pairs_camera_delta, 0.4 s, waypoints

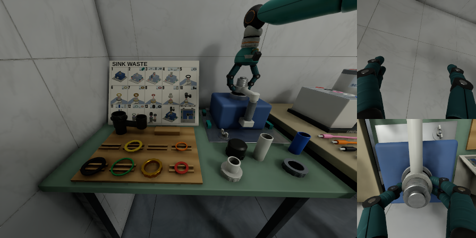R 269 -138 515, 1 90 44, -100 1 1, 50, tips 0 -33 145, 12 34 146, -12 33 147. L -146 -604 -194, -77 -22 60, 20 81 55, 126, tips 0 75 145, 12 -74 147, -12 -74 147. Base. Head -27 29. Camera 278, 0 -88 -48

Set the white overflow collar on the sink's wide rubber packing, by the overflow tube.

R: position x=+0 y=+4 z=+3 grip=-15 thumb thumb_x=+0 thumb_y=+23 thumb_z=-6 index index_x=+0 index_y=-18 index_z=-4 middle middle_x=+0 middle_y=-18 middle_z=-4 | L: position x=-1 y=+0 z=+0 | base forward=+0 left=+0 turn_left=+0.0
